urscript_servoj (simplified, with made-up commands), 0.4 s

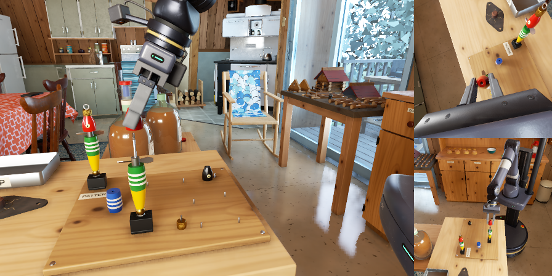R joints -5 30 87 14 38 152, 594 77 216, 41 18 -89, 40 -92 0, 28. Torso joints 507. Camera 355 448 320, 27 -91 -31, -96 -29 0
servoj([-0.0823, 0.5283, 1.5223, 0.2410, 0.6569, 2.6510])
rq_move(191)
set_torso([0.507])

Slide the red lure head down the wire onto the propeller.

servoj([-0.0855, 0.5480, 1.5262, 0.2486, 0.6320, 2.6440])
rq_move(255)
